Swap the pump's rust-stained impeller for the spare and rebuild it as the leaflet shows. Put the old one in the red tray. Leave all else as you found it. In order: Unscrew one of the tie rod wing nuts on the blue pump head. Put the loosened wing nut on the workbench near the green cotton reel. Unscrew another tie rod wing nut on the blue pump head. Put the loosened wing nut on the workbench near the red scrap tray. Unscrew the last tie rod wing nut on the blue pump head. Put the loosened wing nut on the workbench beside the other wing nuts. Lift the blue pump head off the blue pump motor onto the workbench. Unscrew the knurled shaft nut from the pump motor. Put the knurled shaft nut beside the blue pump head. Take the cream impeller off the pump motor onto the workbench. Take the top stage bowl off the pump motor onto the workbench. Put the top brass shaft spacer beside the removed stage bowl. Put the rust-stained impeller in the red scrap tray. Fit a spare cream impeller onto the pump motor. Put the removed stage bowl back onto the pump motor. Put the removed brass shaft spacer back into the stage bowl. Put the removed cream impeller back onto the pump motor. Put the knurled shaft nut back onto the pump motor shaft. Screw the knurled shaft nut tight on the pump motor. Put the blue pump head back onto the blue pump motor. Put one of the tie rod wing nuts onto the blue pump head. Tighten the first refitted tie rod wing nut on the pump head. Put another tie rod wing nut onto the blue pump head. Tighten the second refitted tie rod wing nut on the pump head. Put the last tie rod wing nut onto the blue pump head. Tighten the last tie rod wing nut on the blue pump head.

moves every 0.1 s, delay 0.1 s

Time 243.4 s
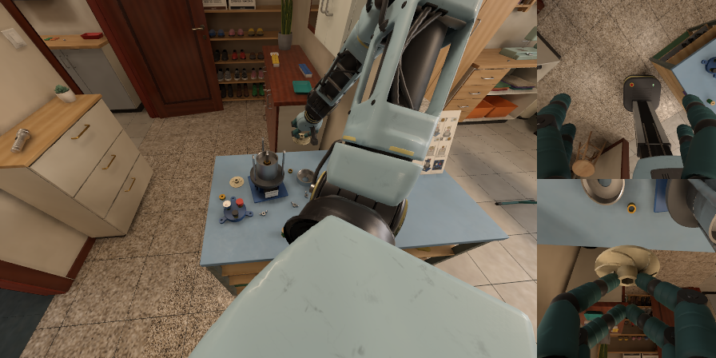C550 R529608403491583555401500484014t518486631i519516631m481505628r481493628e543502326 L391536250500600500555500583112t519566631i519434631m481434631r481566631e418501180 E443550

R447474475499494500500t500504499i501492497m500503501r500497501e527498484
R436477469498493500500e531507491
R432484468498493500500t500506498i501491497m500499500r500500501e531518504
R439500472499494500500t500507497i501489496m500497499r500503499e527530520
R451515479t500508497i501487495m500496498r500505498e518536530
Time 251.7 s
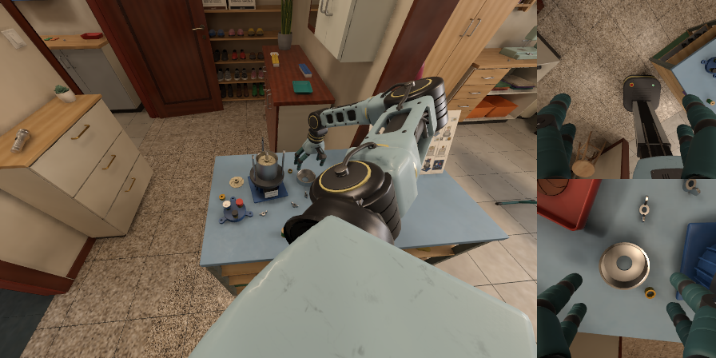C550 R543649398498600502403499476091t519446631i519553631m481554631r481446631e569551338 L390536249500600500555500583112t519566631i519434631m481434631r481566631e417501180 E443550

R501524498
hold
hold
R500501499
hold
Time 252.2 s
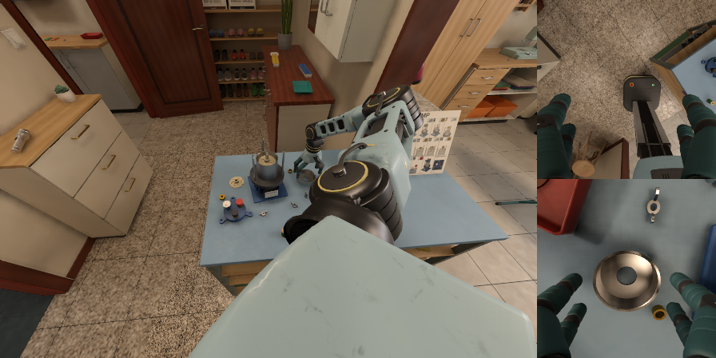C550 R543660397500600500403500476091t519446631i519553631m481554631r481446631e564556342 L390536249500600500555500583112t519566631i519434631m481434631r481566631e417501180 E443550

hold
hold
R500509499
R500519499
R500524499
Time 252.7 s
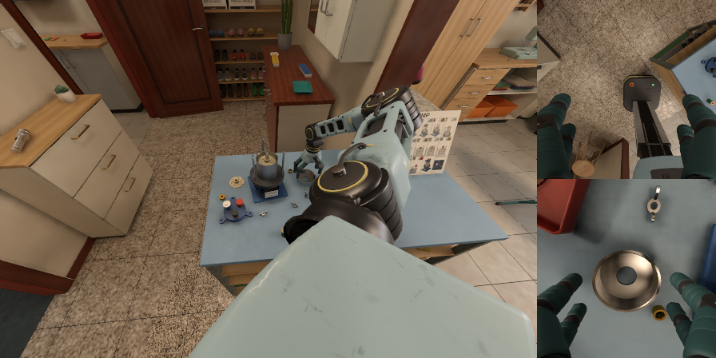C550 R543661398500600500403500476091t519446631i519553631m481554631r481446631e562557343 L390536249500600500555500583112t519566631i519434631m481434631r481566631e417501180 E443550

R500522499
R501514499
hold
hold
Rt500505500i500495500m500495500r500505500
